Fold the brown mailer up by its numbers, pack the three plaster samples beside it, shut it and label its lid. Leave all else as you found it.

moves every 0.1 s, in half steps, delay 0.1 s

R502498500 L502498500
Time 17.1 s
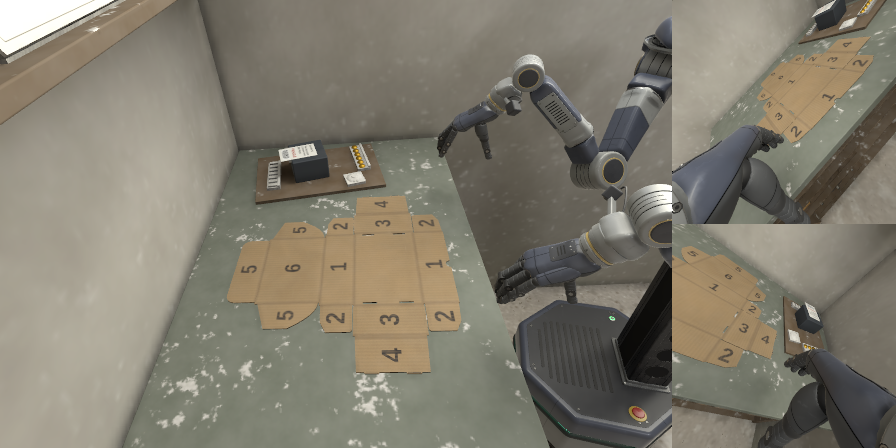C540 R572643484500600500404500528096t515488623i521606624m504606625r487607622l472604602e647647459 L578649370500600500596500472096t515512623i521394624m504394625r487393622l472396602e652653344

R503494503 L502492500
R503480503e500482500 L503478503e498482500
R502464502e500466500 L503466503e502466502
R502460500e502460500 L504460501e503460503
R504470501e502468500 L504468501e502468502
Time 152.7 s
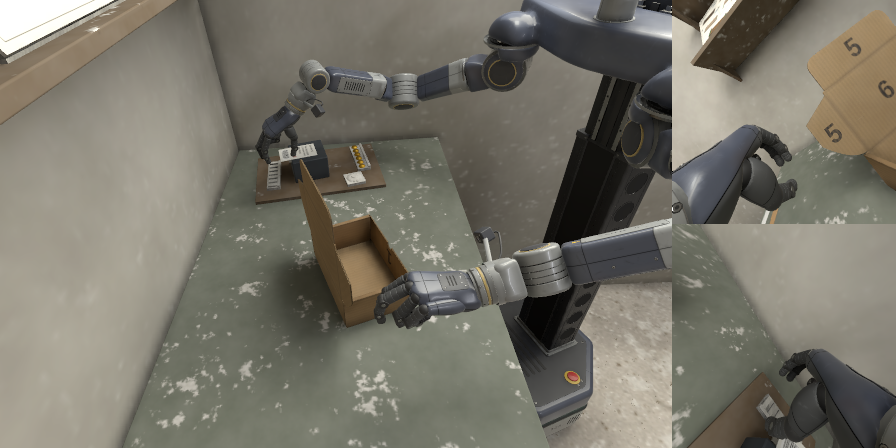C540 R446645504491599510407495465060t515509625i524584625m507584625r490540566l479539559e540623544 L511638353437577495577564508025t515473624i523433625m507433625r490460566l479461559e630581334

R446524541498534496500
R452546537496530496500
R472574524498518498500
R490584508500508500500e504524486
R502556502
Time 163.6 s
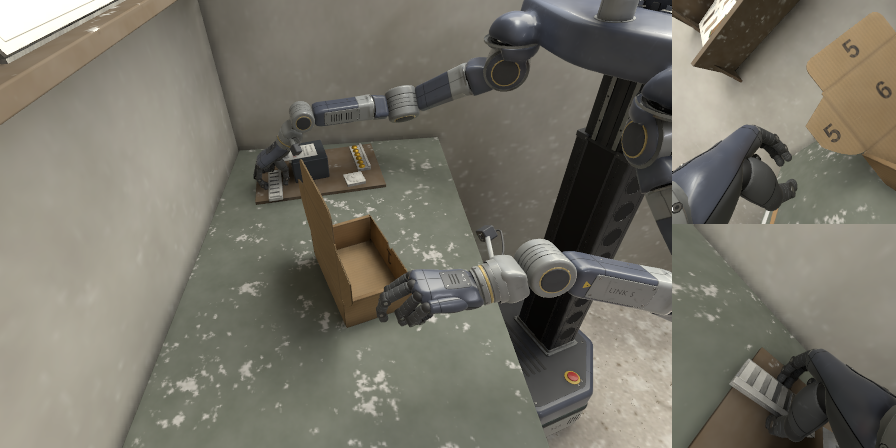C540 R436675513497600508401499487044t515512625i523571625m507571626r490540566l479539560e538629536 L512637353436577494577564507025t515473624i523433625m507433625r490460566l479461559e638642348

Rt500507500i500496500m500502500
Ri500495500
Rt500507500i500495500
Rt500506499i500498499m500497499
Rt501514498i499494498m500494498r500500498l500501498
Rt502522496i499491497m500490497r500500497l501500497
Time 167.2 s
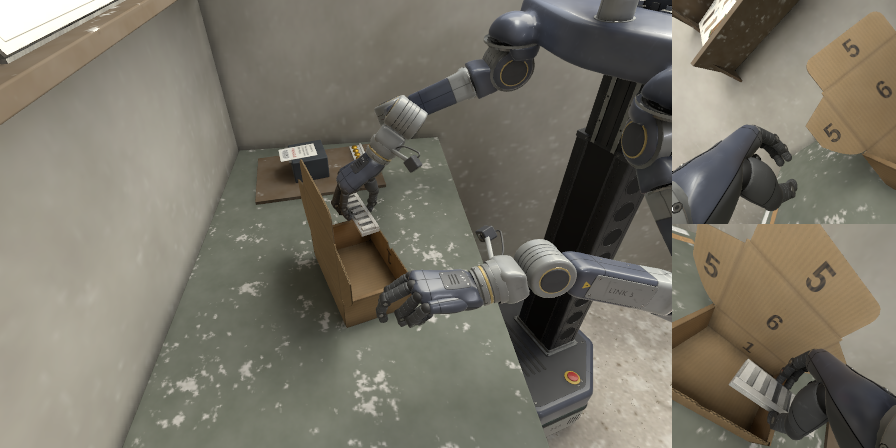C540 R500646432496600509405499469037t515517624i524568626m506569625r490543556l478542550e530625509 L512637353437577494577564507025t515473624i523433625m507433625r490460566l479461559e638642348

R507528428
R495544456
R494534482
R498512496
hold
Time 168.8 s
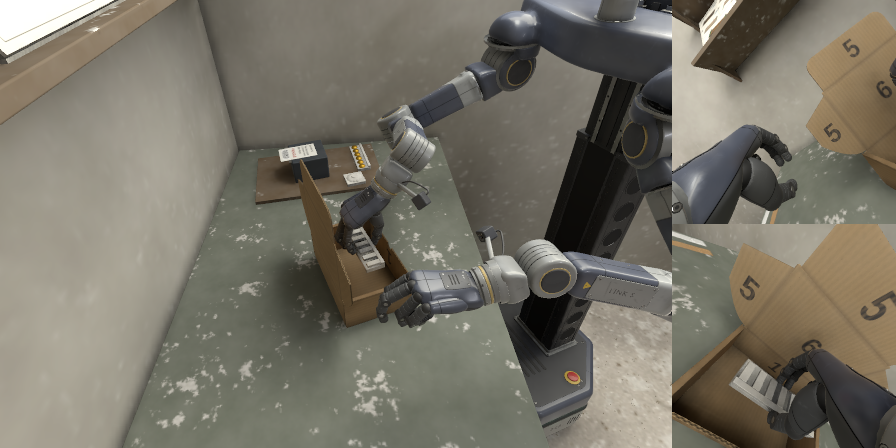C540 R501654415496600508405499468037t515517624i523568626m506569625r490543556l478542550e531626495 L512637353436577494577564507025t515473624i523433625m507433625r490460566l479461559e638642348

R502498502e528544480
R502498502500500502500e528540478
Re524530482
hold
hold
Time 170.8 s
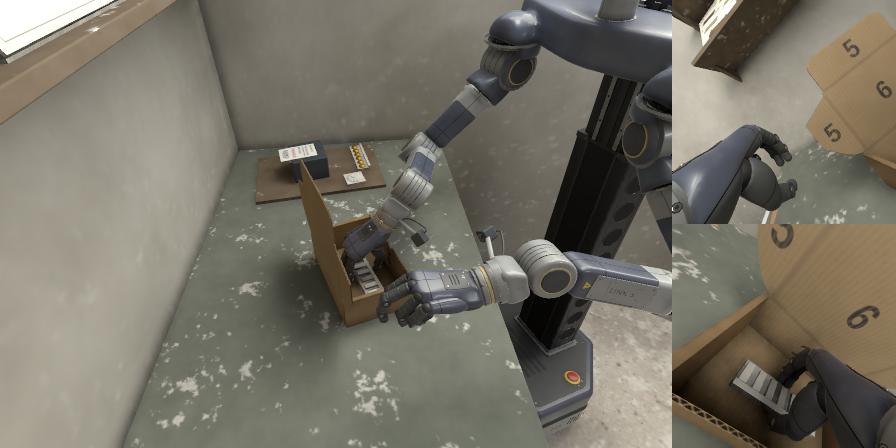C540 R500677415495600508405498468041t515515624i524571625m506572625r490543556l478542550e546647494 L512637353436577494577564507025t515473624i523433625m507433625r490460566l479461559e638642348

Rt501486500i500520499m500513500r500499503l500499503
Rt501486500i500518499m500509500r500498507l501498505
Rt501489500i500505500r500499504
R504502504i500497500r500500504l500500502
R504490504t501495499i500494500r500500502l500500502
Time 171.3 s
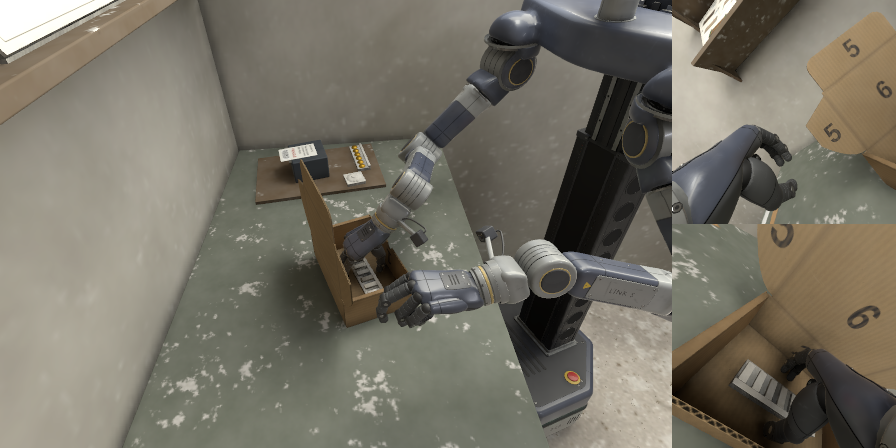C540 R500677415496600508405498468071t515502624i524591625m506585625r490541562l479539556e545647494 L512637353436577494577564507025t515473624i523433625m507433625r490460566l479461559e638642348

R504468502i500496500r500500502
R502432502t500505500r500500502e476472492
R502406502t499508500r500500502l500500502
R502396502t499508500r500499501
R502398506t499504500i500499500m500499500r500499501
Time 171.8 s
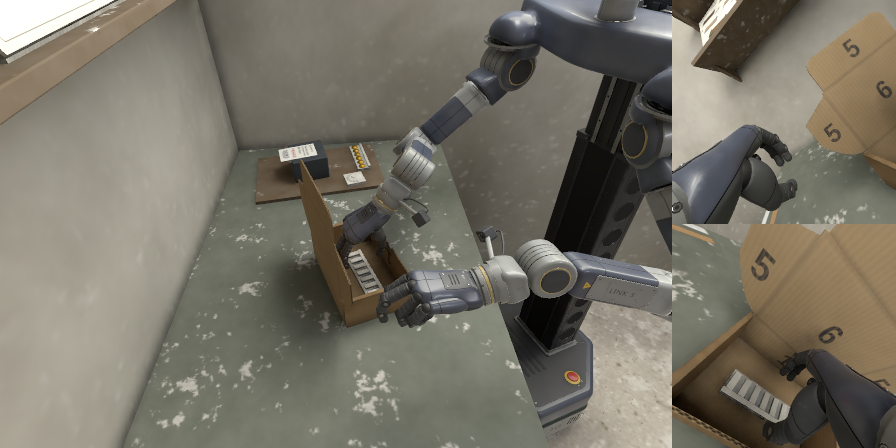C540 R501662415495600508405498468065t515505624i523586625m506585625r490541566l478539559e541642492 L512637353436577494577564507025t515473624i523433625m507433625r490460566l479461559e638642348

R496418534t500504501i500497500m500498500l501500500
R493444566t500502500i500499500m500499500l501500500
R491470590498502500500t500501500e493508560
R489486602m500501500e503518572
R489494606500502498500e511522572
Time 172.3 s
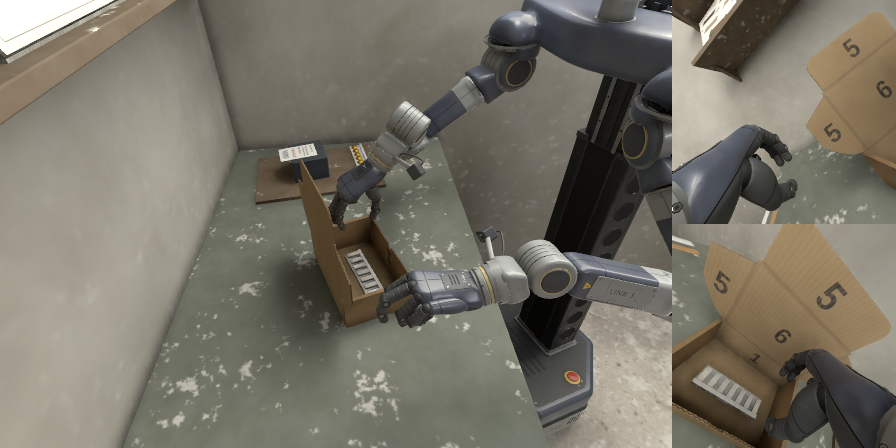C540 R499645430495600507405497469060t515509624i523584625m506584625r490540566l479539559e537637497 L512637353436577495577564507025t515473624i523433625m507433625r490460566l479461559e638642348

R489494604500504498500e517522570
R489494602e521522568
R489494604498502500500e525520566
R491494606498504500500
R495496604
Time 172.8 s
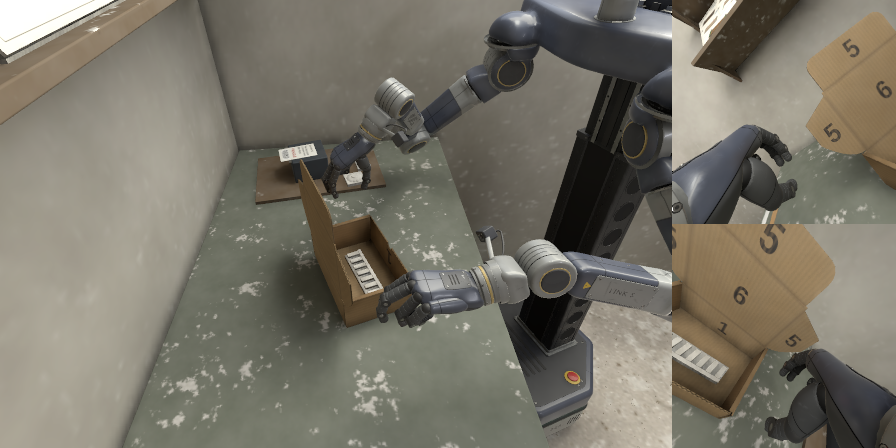C540 R495644458496600505404497471061t515509624i523584625m506584625r490540566l479539559e542644517 L512637353436577494577564507025t515473624i523433625m507433625r490460566l479461559e638642348

R501498604500504498500
R505498604498504498500
R509500604498504500500
R513502604498504500500e549518547
R515502604498504498500
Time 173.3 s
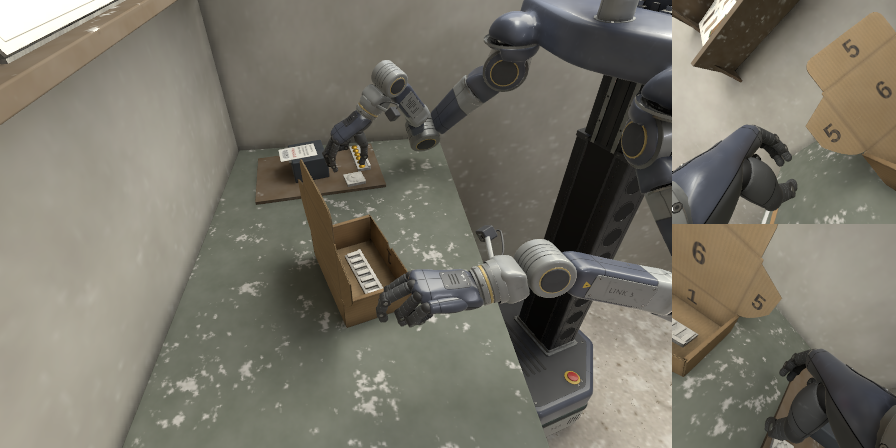C540 R496644483496600504403497475061t515509624i523584625m506584625r490540566l479539559e554650531 L512637353436577494577564507025t515473624i523433625m507433625r490460566l479461559e638642348

R515502602500504498500
R517502602500504498500
R517502602498504500500
R515502604498506500500
R515502604498506500500
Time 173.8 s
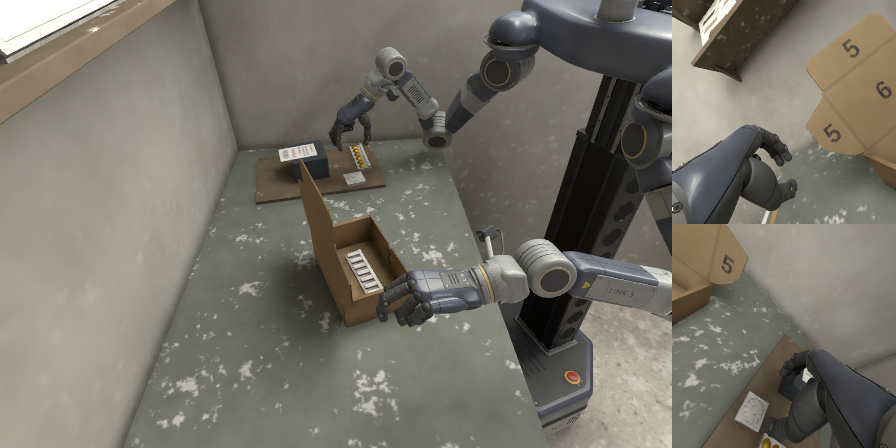C540 R500645514497600502402498479061t515509624i523584625m506584625r490540566l479539559e567655540 L512637353436577494577564507025t515473624i523433625m507433625r490460566l479461559e638642348

R517506602498504498500e538502524
R515512600498504498500e538502522
R515526596
R513544584500504500500
R509568554
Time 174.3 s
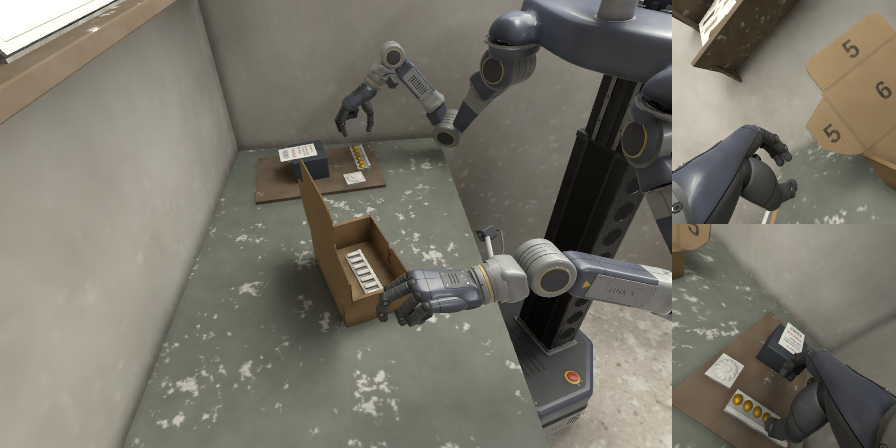C540 R504649541498600500402498482061t515509624i523584625m506585625r490540566l479539559e578656545 L512637353436577494577564507025t515473624i523433625m507433625r490460566l479461559e638642348

R504582522500502500500
R504556504
R502520500
hold
hold
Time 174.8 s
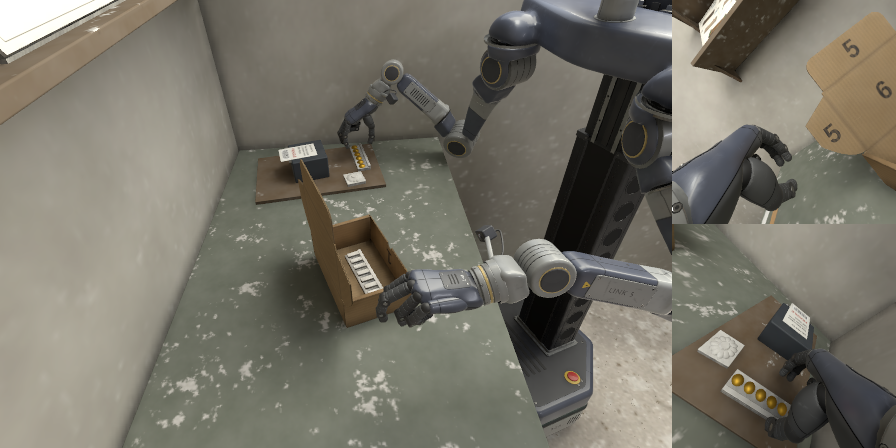C540 R504663546498600500401498484061t515509624i523584625m506585625r490540566l479539559e586663538 L512637353437577494577564507025t515473624i523433625m507433625r490460566l479461559e637642348

hold
hold
R504498498
R504498496
hold
hold
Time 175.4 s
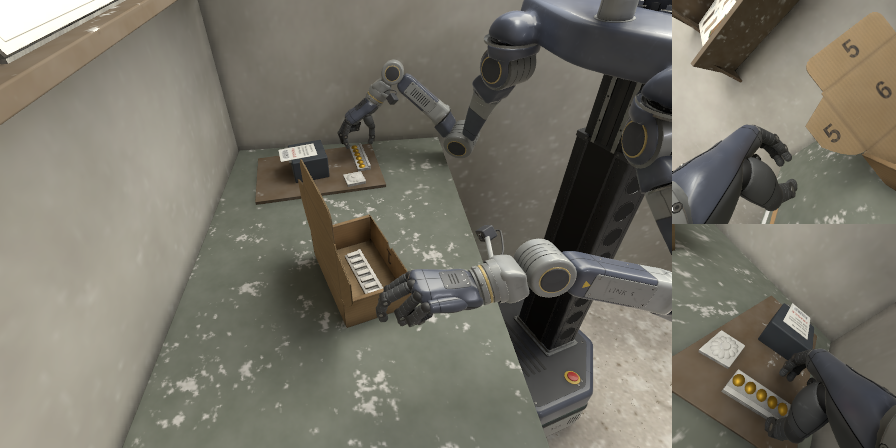C540 R505663546498600500401498484061t515509624i523584625m506585625r490540566l479539559e586663537 L512637353436577494577564507025t515473624i523433625m507433625r490460566l479461559e638642348

hold
R502520500
R502540500
R502544500
R502540500
R502534500
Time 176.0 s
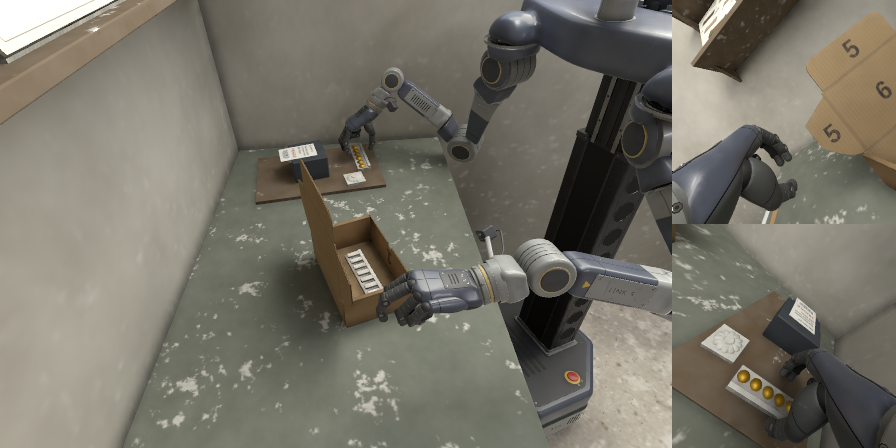C540 R505669545498600500401498484061t515509624i523584625m506585625r490540566l479539559e588665533 L512637353436577494577564507025t515473624i523433625m507433625r490460566l479461559e638642348

R502524500
R502512500
hold
hold
Rt500506500i500495500m500495500
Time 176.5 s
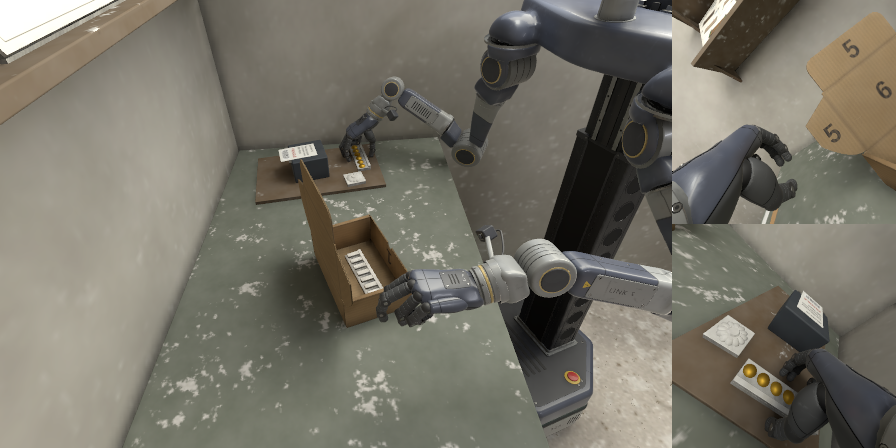C540 R505675545498600500401498484061t515509624i523584625m506585625r490540566l479539559e590666530 L512637353436577494577564507025t515473624i523433625m507433625r490460566l479461559e638642348

hold
Ri500495500m500495500
Rt500505500i500495500m500495500
Rt500505500i500495500m500495500
Ri500495500m500495500
